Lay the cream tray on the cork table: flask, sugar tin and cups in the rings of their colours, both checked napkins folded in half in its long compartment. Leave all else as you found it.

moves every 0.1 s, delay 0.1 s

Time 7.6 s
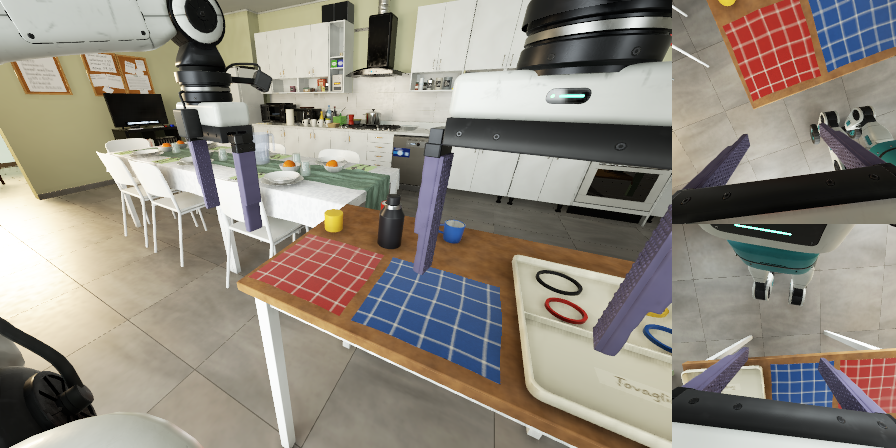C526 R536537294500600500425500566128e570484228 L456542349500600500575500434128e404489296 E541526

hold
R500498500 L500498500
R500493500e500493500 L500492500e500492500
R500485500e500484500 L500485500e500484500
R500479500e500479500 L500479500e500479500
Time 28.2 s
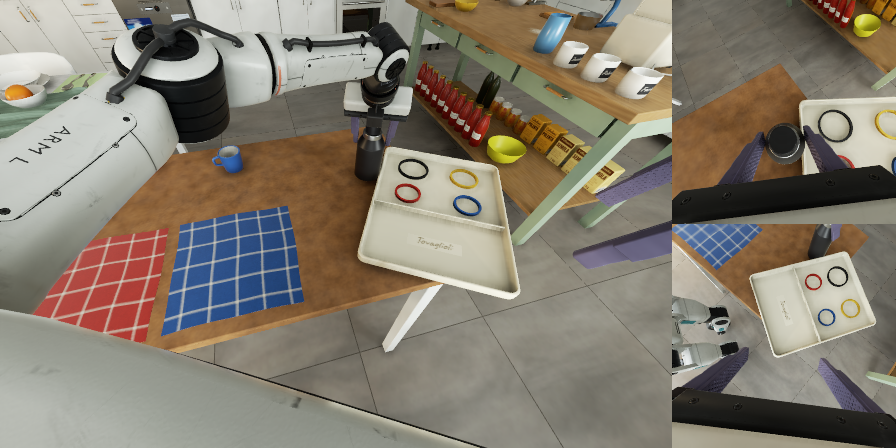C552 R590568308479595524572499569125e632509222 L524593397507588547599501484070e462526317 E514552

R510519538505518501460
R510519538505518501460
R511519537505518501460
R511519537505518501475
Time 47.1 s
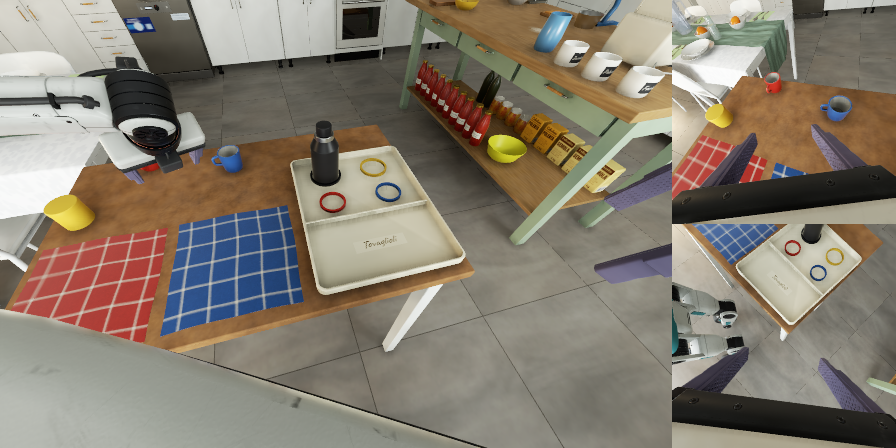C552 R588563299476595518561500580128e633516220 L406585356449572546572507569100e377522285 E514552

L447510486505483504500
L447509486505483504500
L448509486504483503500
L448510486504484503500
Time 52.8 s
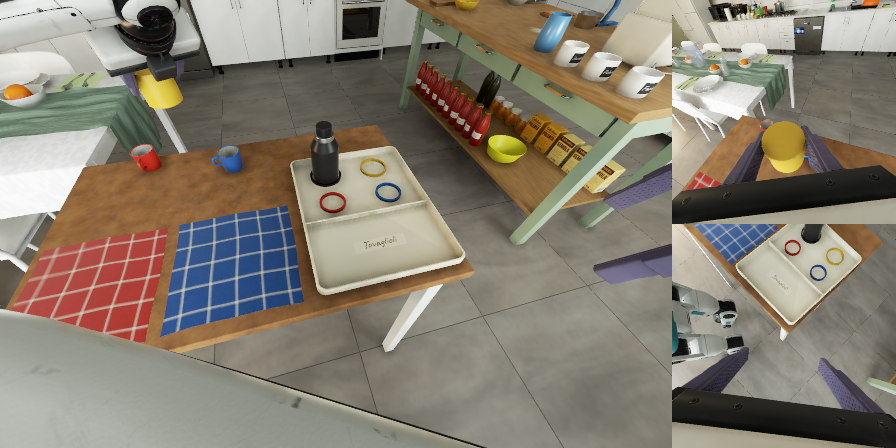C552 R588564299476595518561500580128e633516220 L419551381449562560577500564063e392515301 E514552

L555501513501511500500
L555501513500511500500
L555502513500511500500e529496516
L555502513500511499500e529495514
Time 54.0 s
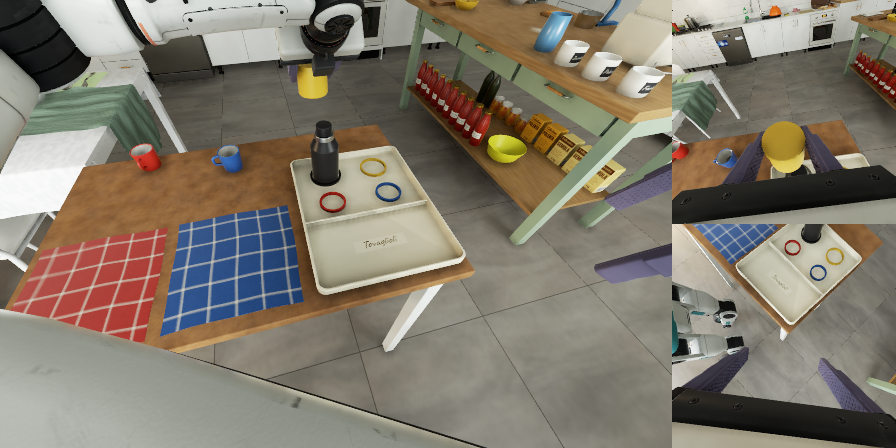C552 R588563299476595518561500580128e633516220 L493554399483562577598501520063e437514318 E514552

L554512511501511499500
L552516510500511500500e535511500
L550521509500510500500e535513498
L544530508501509500500e532519498
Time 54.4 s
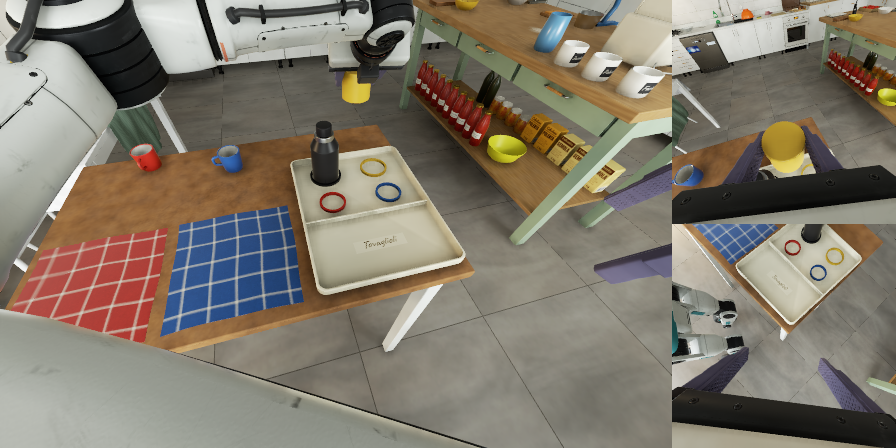C552 R588564299476595518561500580128e633516220 L516561403496562578600500505063e453520318 E514552

L537538506501508500500e527521497
L525545502501505499500
L513549499501503500500
L501550496500501500500
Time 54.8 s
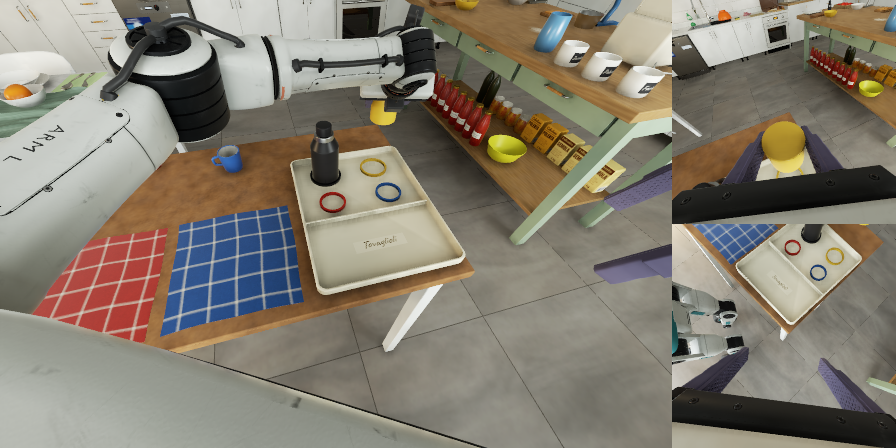C552 R588564299476595518561500580128e633516220 L531579405504561579600500495063e462530317 E514552

L494548494500499500500
L490540495500498500500
L490531495500498500500e496512500
L493517497
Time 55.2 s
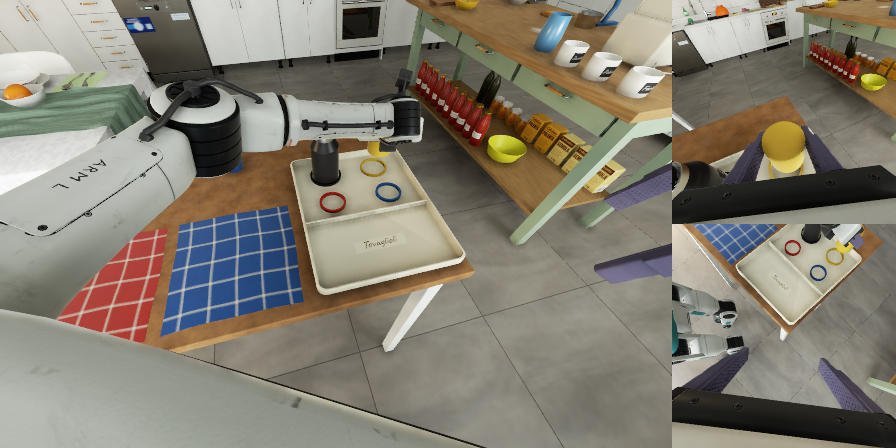C552 R588563299476595518561500580128e633516220 L529598403503561579600500496063e461539317 E514552

hold
hold
hold
hold
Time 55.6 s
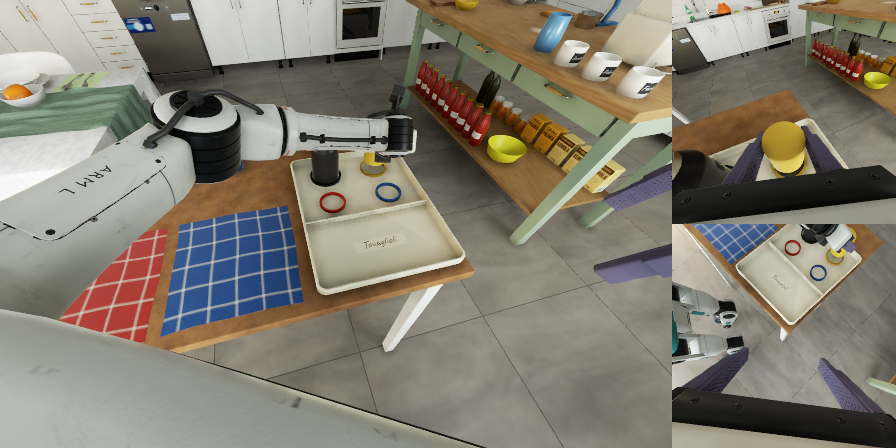C552 R588564299476595518561500580128e633516220 L527601402502561579600500497063e461540317 E514552

L500507500
L500514501
L500516501
L500512500
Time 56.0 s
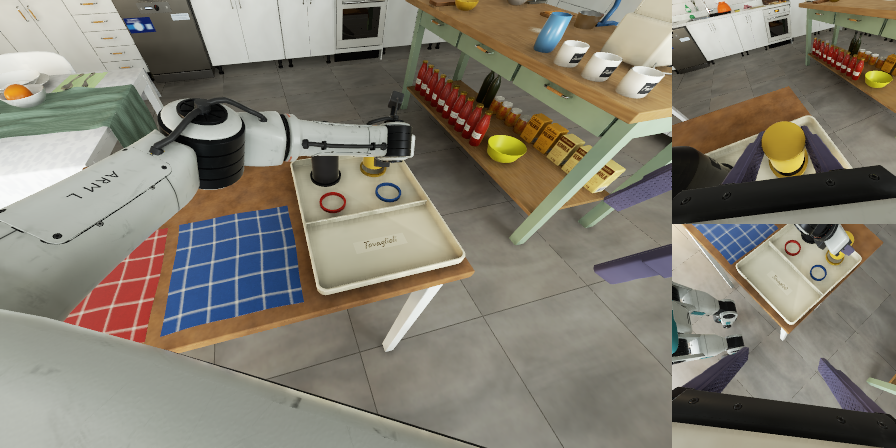C552 R588564299476595518561500580128e633516220 L527606403502561579600500497063e462543316 E514552

L500510499
L500508500
L500506500
hold
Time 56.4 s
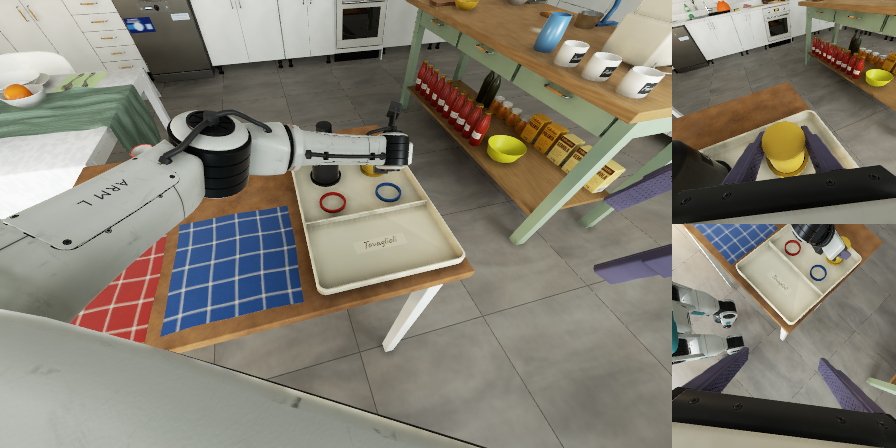C552 R588564299476595518561500580128e633516220 L527610403502561579600500497063e463545316 E514552

hold
L500501500499500500519
hold
hold
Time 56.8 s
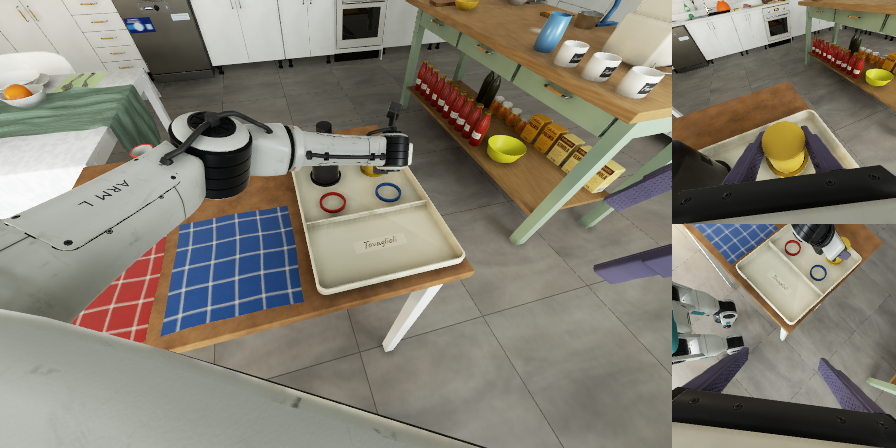C552 R588564299476595518561500580128e633516220 L527610403502561579600500497063e463545316 E514552

hold
hold
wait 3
L499490488
L499478475e484482508
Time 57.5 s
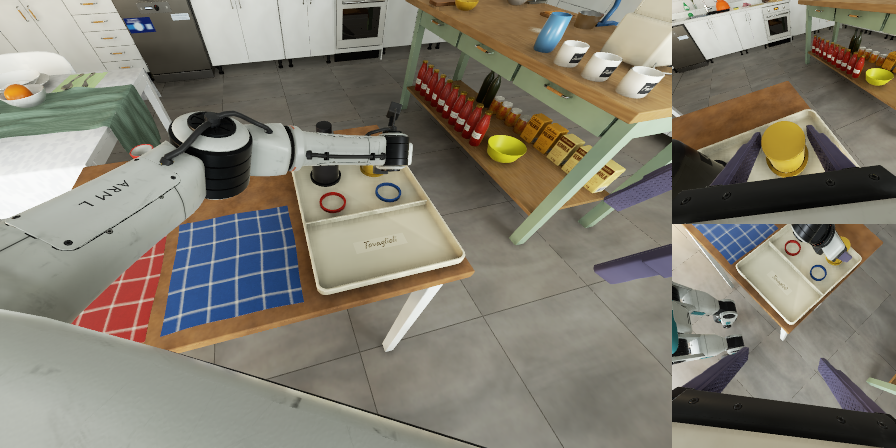C552 R588564299476595518561500580128e633516220 L527610403502562579600500497082e463545316 E514552

L499470467e480475507
L498465463500500500513
L497459468500499500500
L494455476
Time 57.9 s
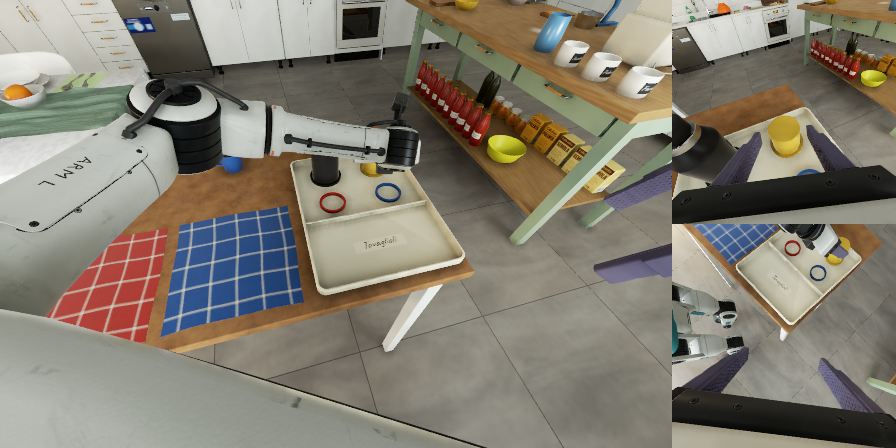C552 R588564299476595518561500580128e634516220 L527596388503561579600500497082e453534319 E514552

L490451488e485470501
L485449497499499500500e484469500
L478450501499498500500e480473499
L472453502499497500500e477476498
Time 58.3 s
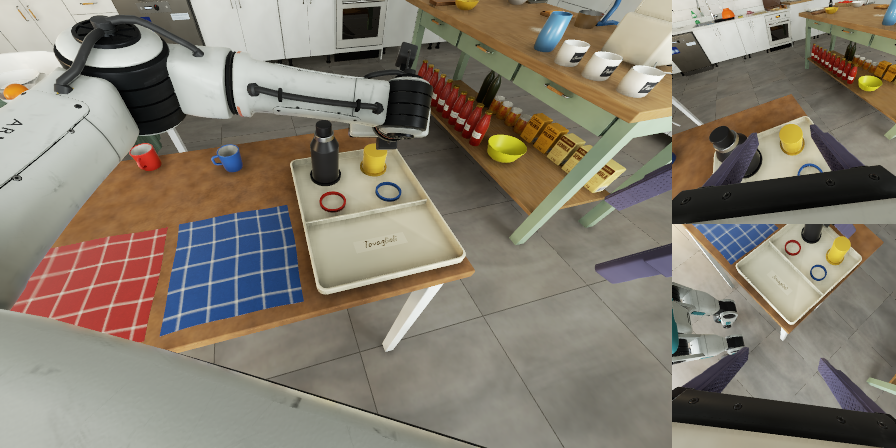C552 R588563299476595518561500580128e633516220 L521573383502562579600500498095e445521319 E514552

L466459502499497500500e470478496
L460463503499497500500
L455469503499496500500
L452475503499496500500
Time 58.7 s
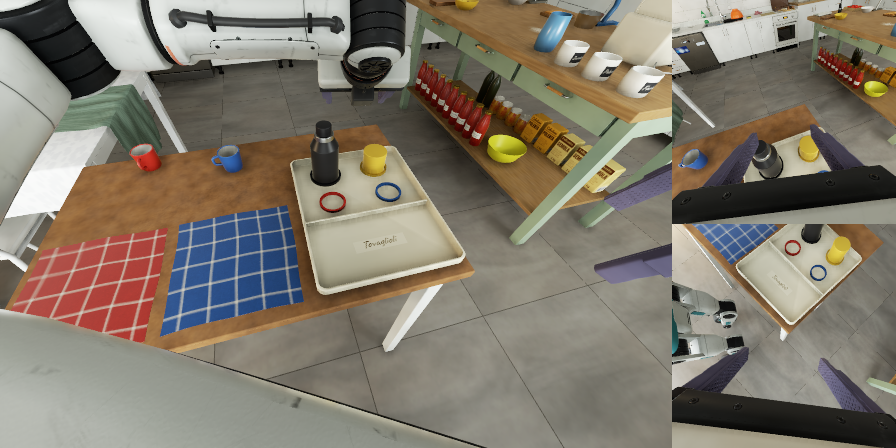C552 R588563299476595518561500580128e633516220 L505556384499563578600499502095e430513317 E514552

L449480503498496500500e461492490
L447484503498496500500e462494488
L447488503499496500500e462498486
L446492503499496500500e464501485
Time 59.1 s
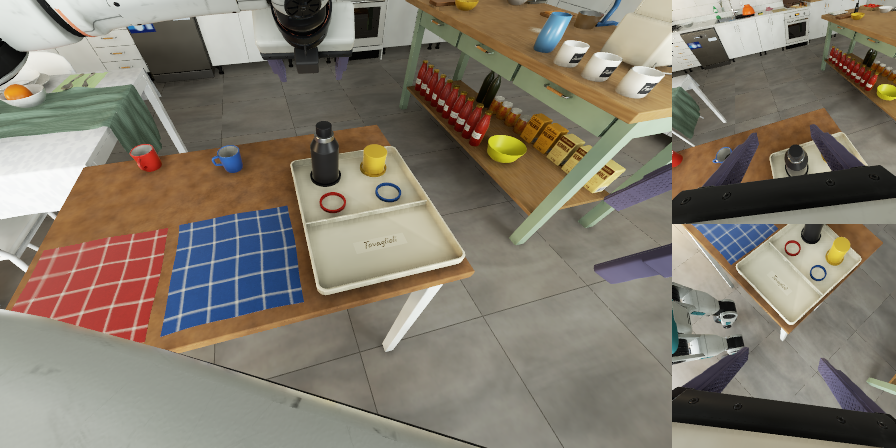C552 R588564299476595518561500580128e633516220 L482548385495564576600499508095e412511312 E514552

L445494503498496500500e464503483
L445496503498496500500e466505482
L445498503498495500500e468507481
L445499503499495500500e470508480
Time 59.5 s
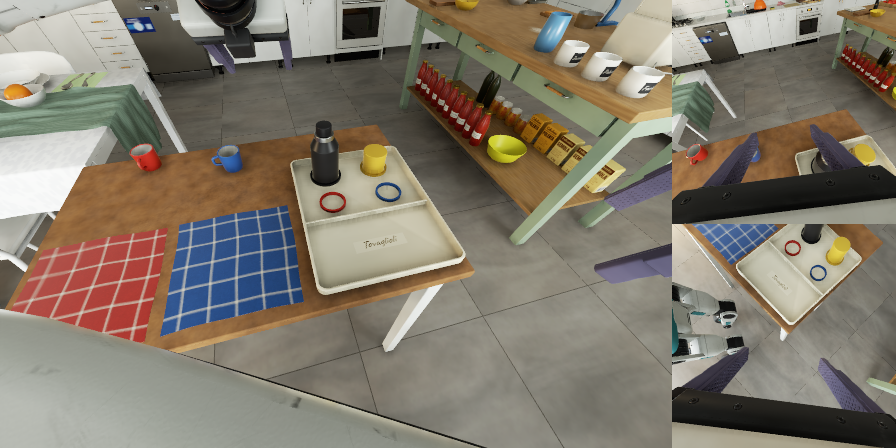C552 R588563299476595518561500580128e633516220 L458545387490566574599499514095e396514303 E514552

L445501503499496500500e471507478
L445502503498496500500e474509479
L445503503498496500500e477509479
L445505504499496500500
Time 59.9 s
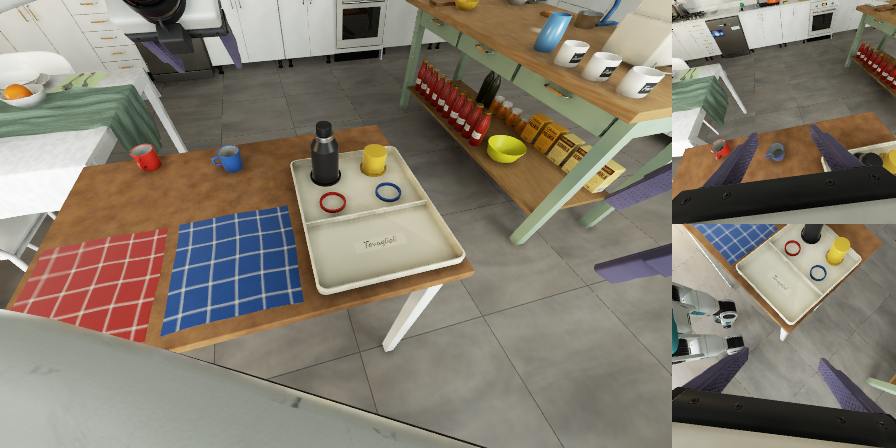C552 R588564299476595518561500580128e633516220 L434546388486568572598499520095e384518293 E514552

L445507503499495500500
L446510503499495500500
L447514503499496501500
L448517503499496500500
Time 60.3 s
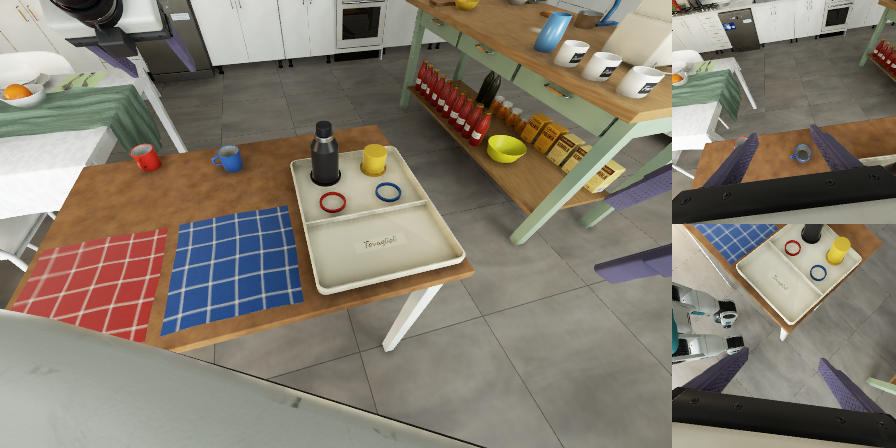C552 R588563299476595518561500580128e633516220 L410549389482569570597499526095e376523284 E514552

L451522502499496500500
L453527502499496500500
L456533502499497500500
L460537502499497500500
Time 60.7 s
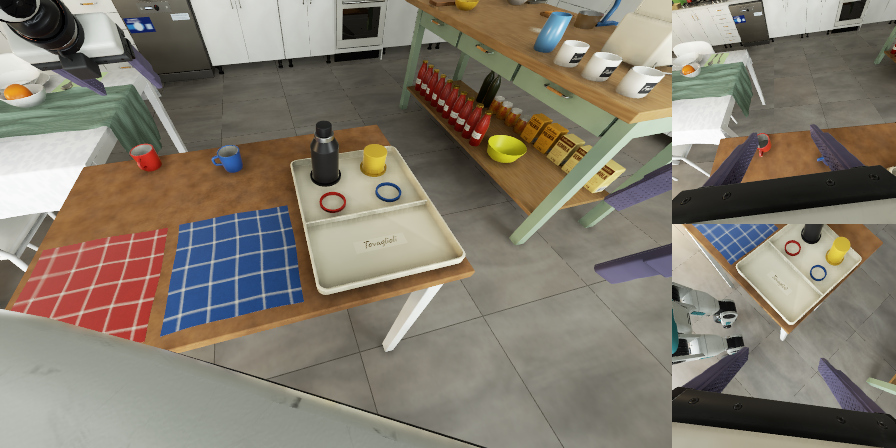C552 R588563299476595518561500580128e633516220 L388560390478571567595499531095e372528277 E514552

L466541501499497500500
L472544501
L478546501500498500500
L483544501
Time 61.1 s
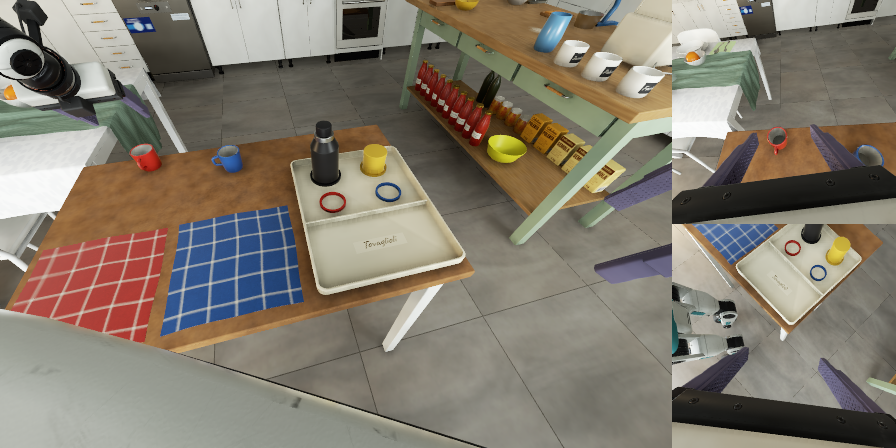C552 R588563299476595518561500580128e633516220 L374579391476572566594500534095e370531274 E514552

L488539500
L493531500
L497518500
L499505500499500500500
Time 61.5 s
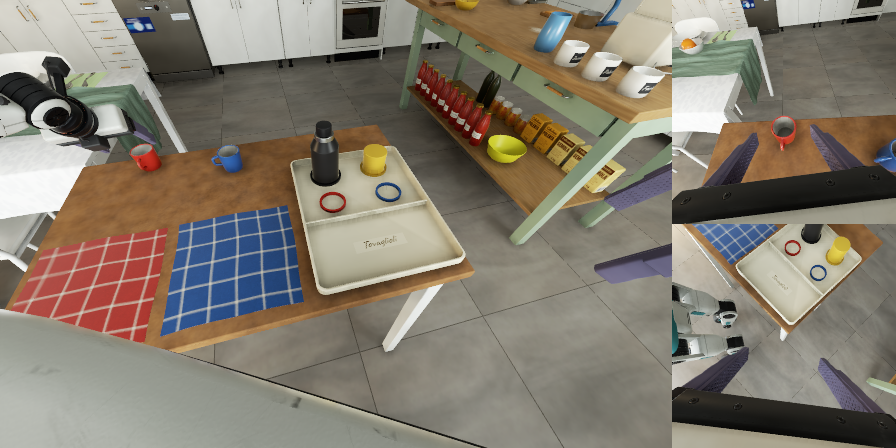C552 R588563299476595518561500580128e633516220 L369595391475571565594500535095e370533275 E514552

hold
L501499500
L500501501
L498508508e504497509
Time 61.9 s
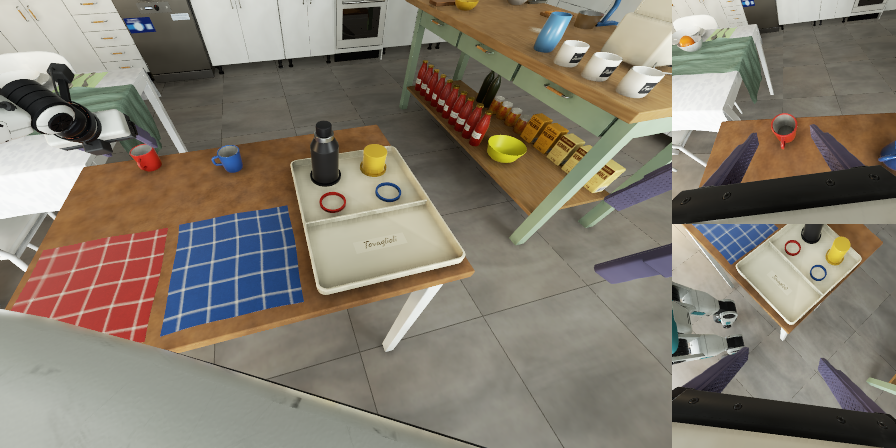C552 R588563299476595518561500580128e633516220 L369595391475572565594500535095e370533275 E514552

L495516515e508498517
L493523519e511502522
L492525521e513504523
L493521520e515506523
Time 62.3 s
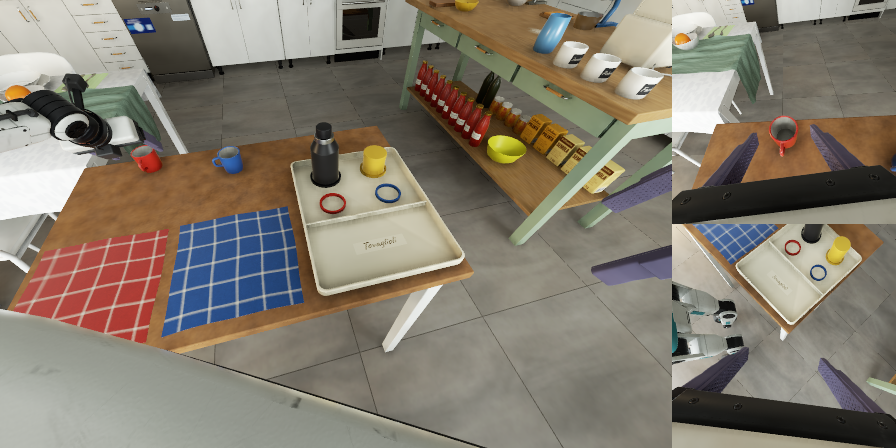C552 R588564299476595518561500580128e633517220 L367603398475572565594500535095e375534284 E514552

L494517517
L495515513
L496512510500500501460
L497507506500500500460
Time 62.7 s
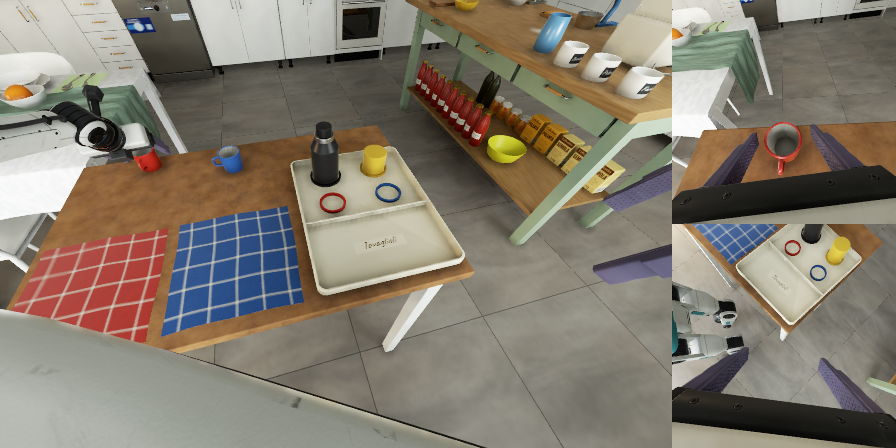C552 R588564299476595518561500580128e634516220 L364611405475572565594500535095e381537291 E514552

L499503503500500500460
hold
hold
L500500499500500500460
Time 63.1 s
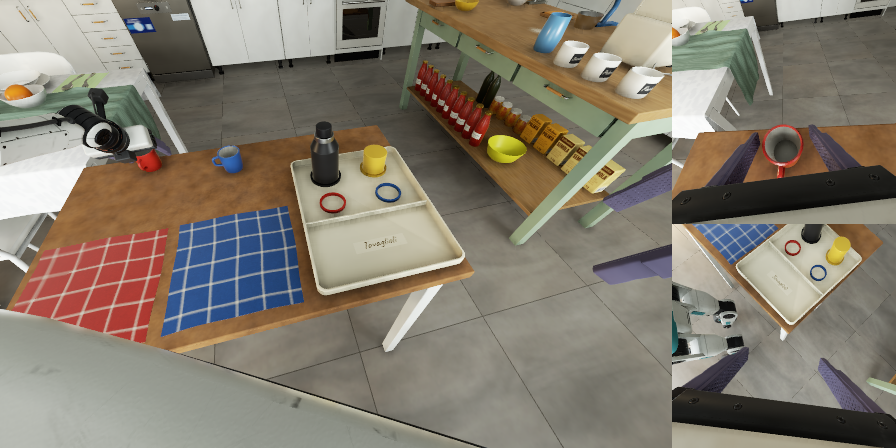C552 R588564299476595518561500580128e633516220 L364612406475572565594500535068e382537292 E514552

hold
hold
L499498500
L499487500
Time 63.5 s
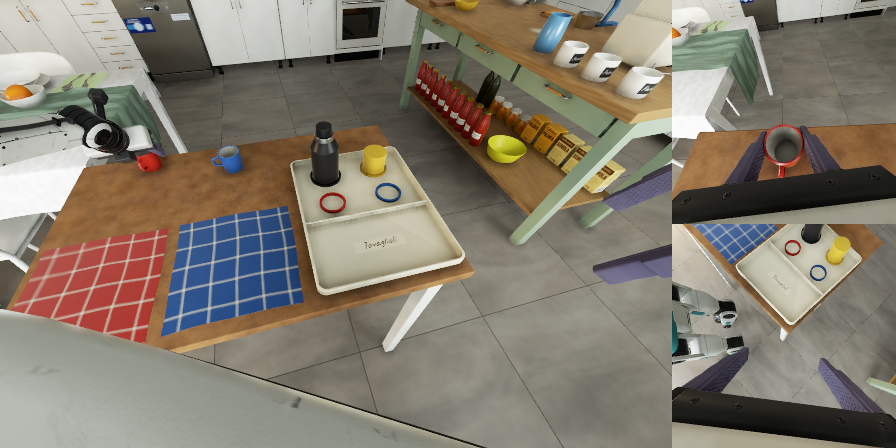C552 R588564299476595518561500580128e633516220 L364612406475572565594500535059e381537292 E514552

L500475500
L501471500
L501474500
L500485500
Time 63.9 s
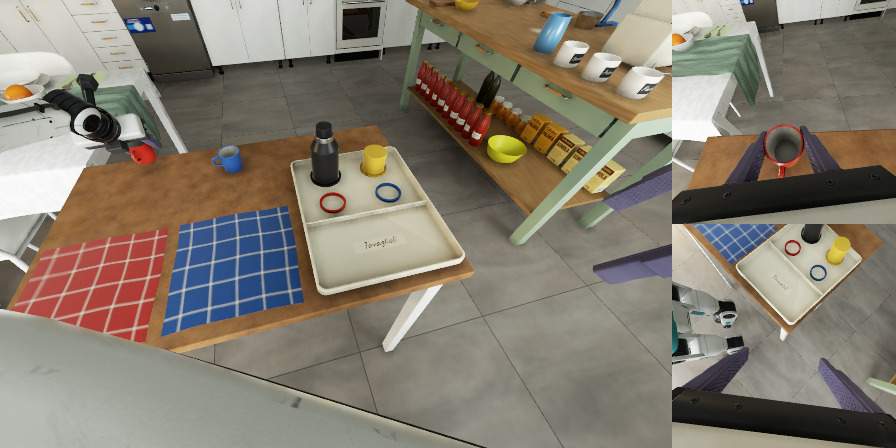C552 R588564299476595518561500580128e633516220 L364604406475572565594500535059e380534290 E514552

hold
L500499501
hold
L502499498
